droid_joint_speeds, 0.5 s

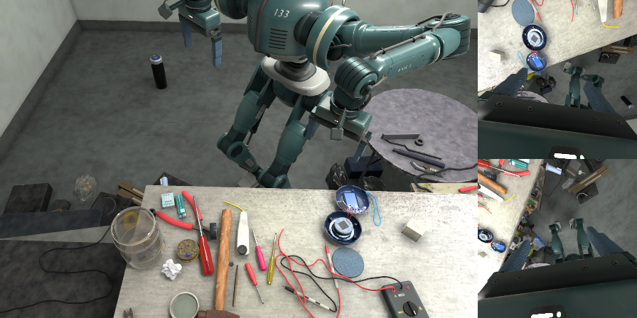R joints 129 4 -98 73 -51 97 -111, 414 40 1177, 0 0 -100, 0 -100 0, 110. L joints 0 117 7 101 120 -94 23, 355 451 1090, -6 -3 -100, 19 -98 1, 110. Torso joints 367. Camera 898 690 1699, -44 -46 -77, -73 69 1

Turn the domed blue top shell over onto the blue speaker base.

[0.00, 0.00, 0.00, 0.00, 0.00, 0.00, 0.00, 0.00, -0.30, -0.28, -0.23, -0.36, -0.23, 0.20, 0.01, 0.00, 0.000]
